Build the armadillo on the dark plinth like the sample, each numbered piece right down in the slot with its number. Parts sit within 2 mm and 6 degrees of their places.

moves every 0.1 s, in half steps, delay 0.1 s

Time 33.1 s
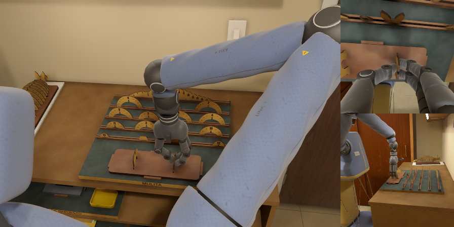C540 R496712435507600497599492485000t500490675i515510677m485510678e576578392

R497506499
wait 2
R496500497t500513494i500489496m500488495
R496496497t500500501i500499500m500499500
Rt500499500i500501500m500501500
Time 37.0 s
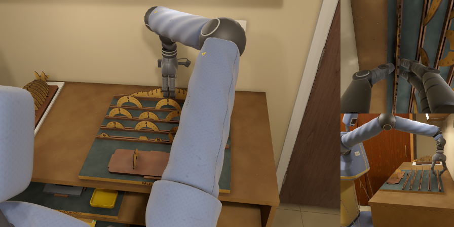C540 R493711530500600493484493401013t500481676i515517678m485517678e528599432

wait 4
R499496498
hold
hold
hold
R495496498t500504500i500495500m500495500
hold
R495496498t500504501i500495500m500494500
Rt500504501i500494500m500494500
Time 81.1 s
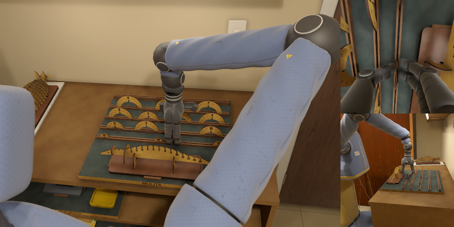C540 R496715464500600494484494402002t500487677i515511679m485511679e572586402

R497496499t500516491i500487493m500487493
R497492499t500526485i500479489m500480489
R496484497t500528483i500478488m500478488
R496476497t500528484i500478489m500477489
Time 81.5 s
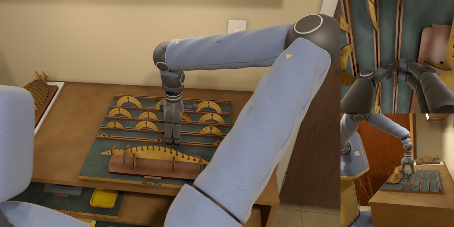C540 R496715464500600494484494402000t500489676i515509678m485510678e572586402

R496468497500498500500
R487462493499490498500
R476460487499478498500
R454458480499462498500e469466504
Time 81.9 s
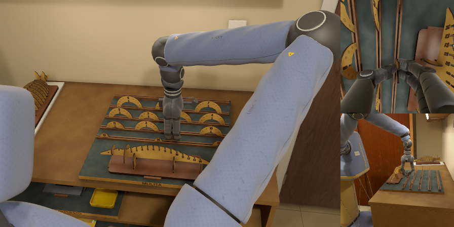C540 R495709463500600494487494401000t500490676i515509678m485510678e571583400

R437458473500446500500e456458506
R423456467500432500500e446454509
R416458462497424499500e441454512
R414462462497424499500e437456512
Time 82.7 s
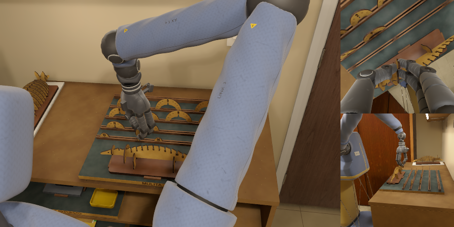C540 R465693450507600497574493434000t500490675i515509678m485510678e547563403

R428496467498434501500e444482513
R445502476500448500500e461492511
R462506483500466500500e476500510
R479512488498482501500e490508512
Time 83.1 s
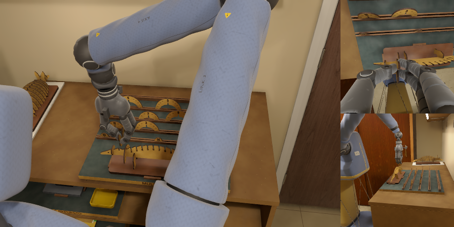C540 R450692444509600499597491476000t500490675i515509678m485510678e534557405

R491510496e500508509
hold
hold
hold
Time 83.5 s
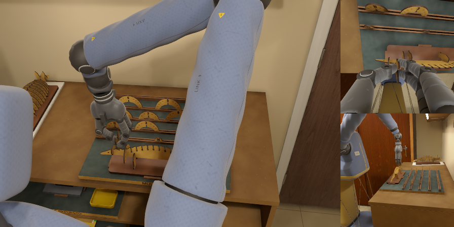C540 R447695443508600499598492484000t500490675i515509678m485510678e532558407

R496498497
hold
Rt500526485m500476488
hold
hold
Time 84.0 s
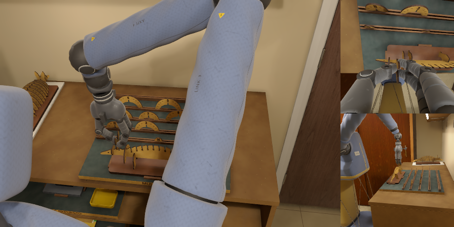C540 R447695443508600499598492484000t500490675i515509678m485510678e532558407

hold
R497498499499500498500
R496500497
R496502497498498496500
R496506497
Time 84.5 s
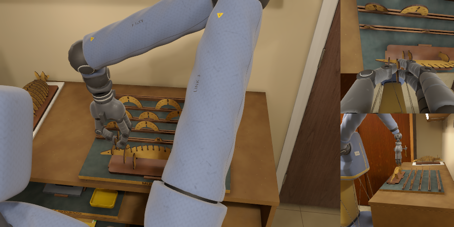C540 R447695442509600499598491484000t500490675i515509678m485510678e531558407

R497508499499500498500
R499510498
R499510498
R498508496
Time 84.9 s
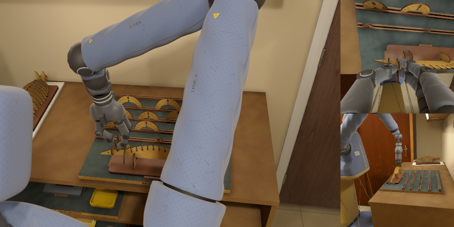C540 R447697442510599498598490484000t500490675i515509678m485510678e529559409

R496504497
hold
hold
hold
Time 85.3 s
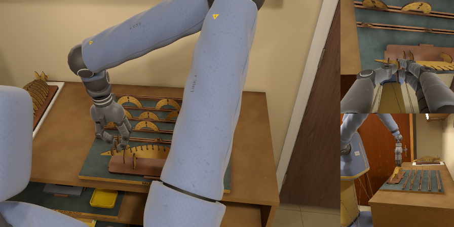C540 R447698442510599498598490484000t500490675i515509678m485510678e529560409

Rt500514494i500488495m500488495
R499496498t500501500i500499500m500499500
Rt500499500i500501500m500501500
Rt500498500i500502500m500503500
R497490499t500497499i500503499m500503499
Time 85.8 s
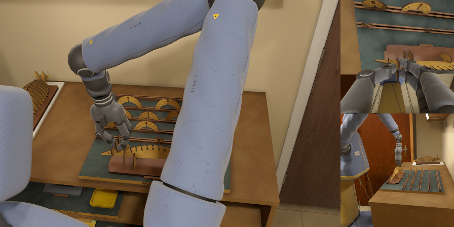C540 R447698442510599498598490484001t500488676i515511678m485511679e529560409

R497478499i500503499m500503499
R496466497
R498458496t500499500i500502500m500502500
R497462499t500498501
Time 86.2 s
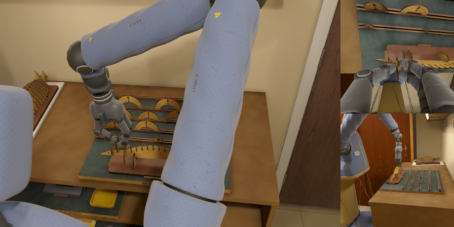C540 R447694442510599498598490484007t500485675i515514677m485514678e530558407

R497472499i500501501
R497486499
Ri500501500m500501500
hold
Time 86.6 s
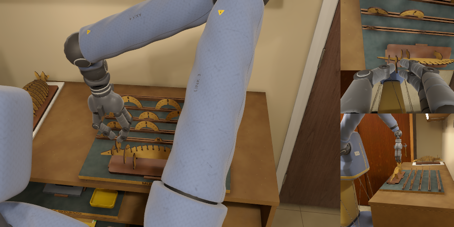C540 R447688442510599498598490484009t500483676i515516678m485515678e531555405

Rt500499500
R498498496t500495500i500505500m500504500
R506498495502502504500t500487500i500513500m500513500e523504493
R518500491503506510500t500480500i500520500m500520500e555512486
R536500487504512521500t500475500i500525500m500525500e603528473
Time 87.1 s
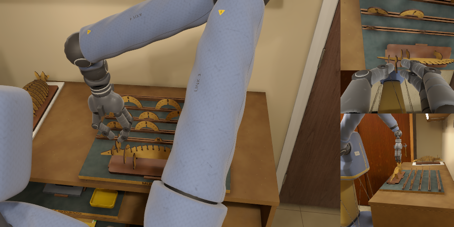C540 R448688442509600498598491484020t500478676i515521678m485520678e532555404

R548502485504514527500t500478500i500523500m500523500
R550502484504516527500
R541504484505514524500t500493500
R523504488504508516500
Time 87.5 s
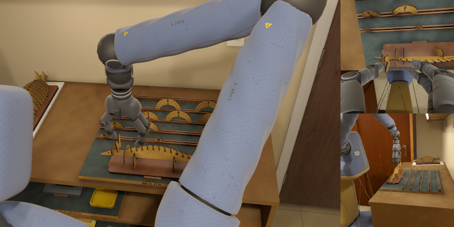C540 R457689440492600501596508474073t500451677i515547678m485547678e557562396

R506506495
R497510499500500504500
R496512500501500506500
R498512496501500506500
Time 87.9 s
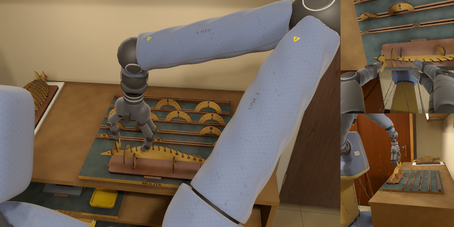C540 R460691438484599503594516471078t500449677i515550678m485550678e568568392

R498514496
R496514497i500505502
Ri500509502
Ri500512503
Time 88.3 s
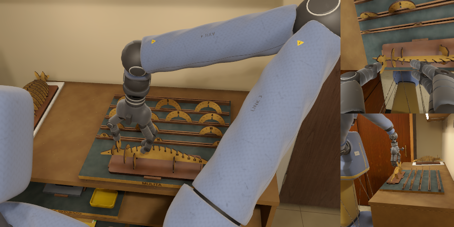C540 R460693438482598504594518471074t500449677i515542676m485550678e569570393

Ri500514503
Ri500515503
Ri500517503
Ri500518503
Ri500520502
R499508498497502504500i500521502
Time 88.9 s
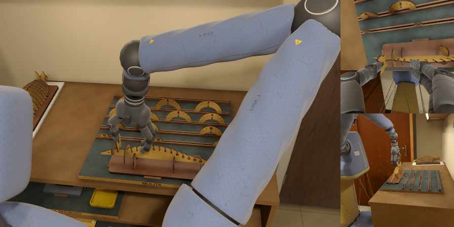C540 R459692438483598504594518471075t500449677i515543677m485550678e569570393

R500510500i500522502
R502512499499504503500i500523502
R501514497i500524501
R498516496499502498500i500526501
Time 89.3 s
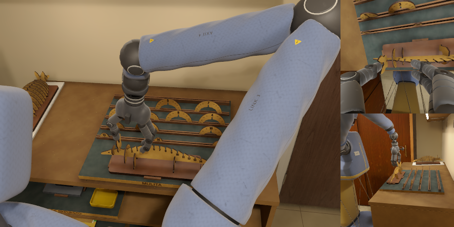C540 R459692439483598504593518469075t500449677i515544677m485550678e569570393

R499520498498500496500i500527501
R499522498497500495500i500528501e486502512
R500522496497500495500i500528501
R500524496496500496500i500530501
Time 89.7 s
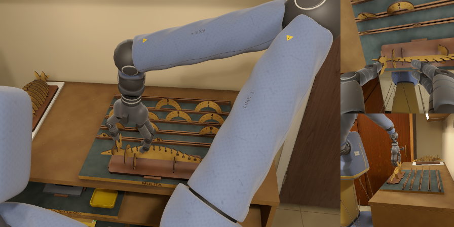C540 R459693439488599504594513469076t500449677i515545677m485550678e564567395

R501526497496500496500i500531501
R501526497496500493500i500532500
R500526496497500490500i500533500
R500526496498502492500i500534500
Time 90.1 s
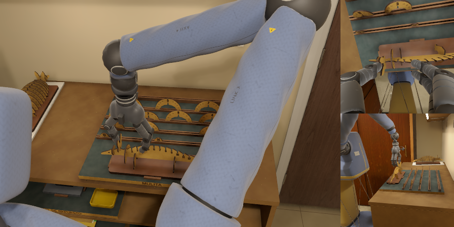C540 R458694439496600502595504469076t500449677i515545677m485550678e555564398

R503526496496502493500i500534500
R504526496496500493500i500534500
R504528496496500493500
R504528496497500495500i500535499
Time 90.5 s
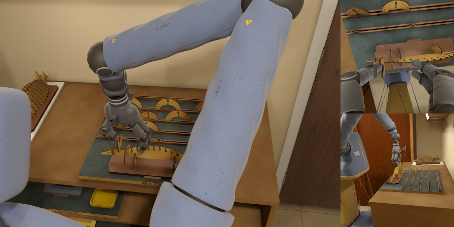C540 R457695439506600500595494469077t500449677i515546677m485550678e544561402

R507528496497500499500
R511528495497502504500
R513530494
R513532494
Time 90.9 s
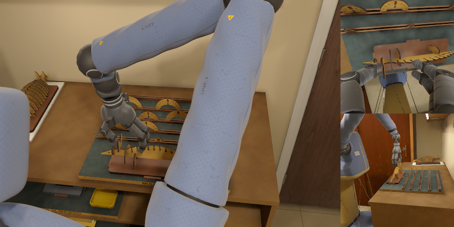C540 R457696439513599499594487469078t500449677i515548677m485550678e537559405

R511532495
R511534495i500533501
R513536494
R500498500500500500500i500531501
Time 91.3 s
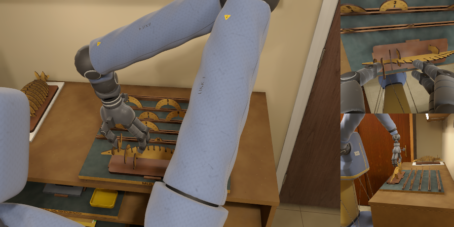C540 R457696439515599499594486469078t500449677i515549675m485550678e535559406

Ri500531502
Ri500518500
Ri500483501
R497496495i500477501
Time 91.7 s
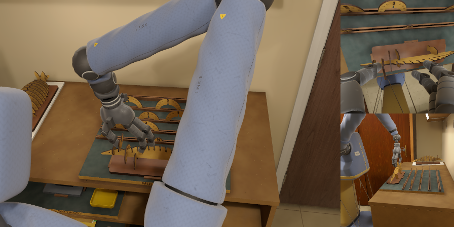C540 R458697440517599499594484469092t500448677i515576678m485550678e534559406

Ri500474500
R493498499i500474499
R493490499i500471499
R491484500i500469499
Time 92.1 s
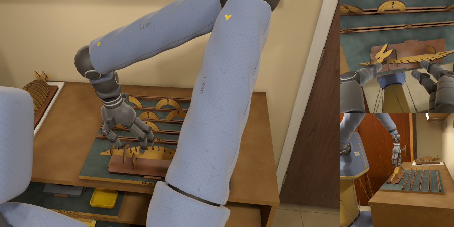C540 R458696439516599499594485469088t500448677i515567677m485550678e535558406

R491488500i500468498
Ri500468498
Ri500468497
Ri500466497
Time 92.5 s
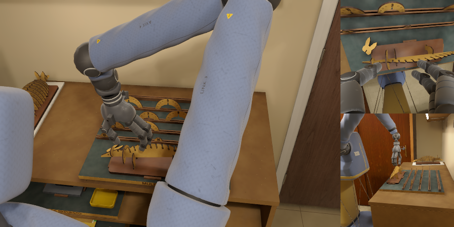C540 R458694439516599499594485468084t500448677i515560678m485550678e535557404

R488498499i500465496
R487490500i500464496
R487486500i500462495
R488490499i500462494
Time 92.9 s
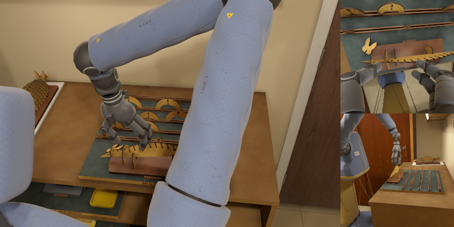C540 R458692439516599499593484468083t500448677i515557678m485550678e535557404

Ri500462494
Ri500463493
R487500502i500463493
Ri500462493
Ri500462493
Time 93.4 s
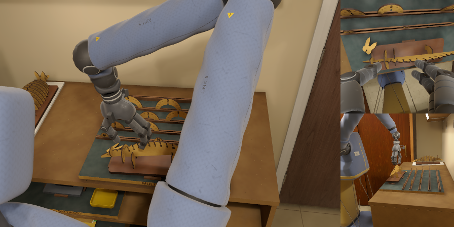C540 R458691439516599499593484468081t500448677i515554678m485550678e535556403

Ri500461492
hold
Ri500460492
R489504501i500460492
R491506500i500459492
R494506501
R494504501i500458491
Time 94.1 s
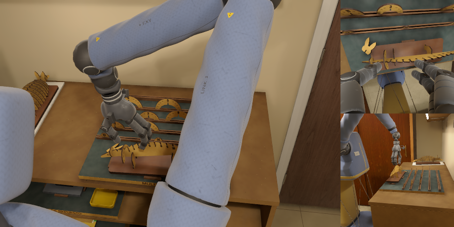C540 R459692439517599499593484468081t500448677i515553678m485550678e535556404

R494506501
R494506501
R494504501
R494502501
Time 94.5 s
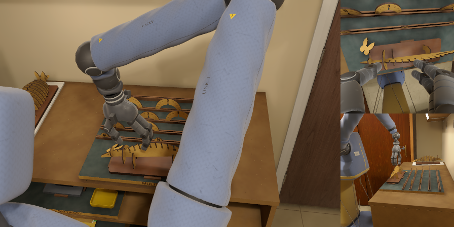C540 R460693438517599499593484468079t500448677i515551678m485550678e536557404

R494502501
R492502502i500461491
Ri500462491
Ri500463491
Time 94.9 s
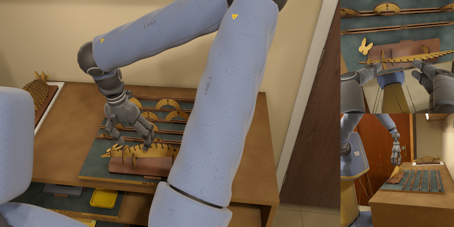C540 R461693438517599499593484467078t500448677i515548678m485550678e537557403

Ri500464491
hold
Ri500465491
Ri500465492
hold
Ri500466492
hold
Ri500467492
hold
Ri500468493
R490500503
Re513502496
R494500501i500469493
R496500500501496506500i500470493
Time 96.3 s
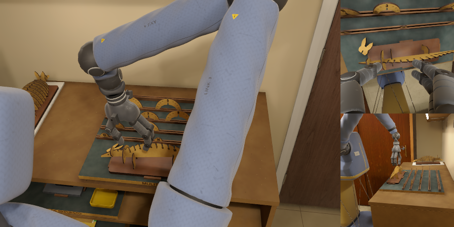C540 R462693438516599499593484467078t500448677i515547678m485550678e537557403

R498500501i500471494
R500500500501496506500i500472494
R500500500503496505500i500475495
R500500500504496507500i500477496
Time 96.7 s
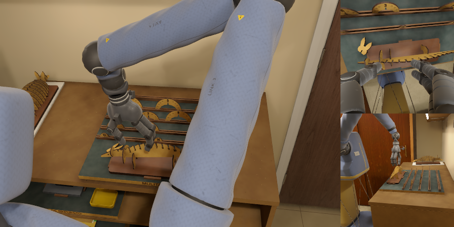C540 R463693438514599499594486468075t500448677i515543677m485550678e540557402

R500502500502498508500i500480497
R500504500i500482497
R500506500501498506500i500485498
R500506500501496506500i500487498
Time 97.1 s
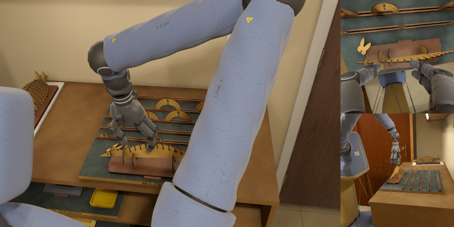C540 R465693438512599500594489468074t500448677i515540677m485550678e545558400

R502506499501496506500i500489499
R502508499501498506500i500492500
R502510499i500495501
R500510500i500498501
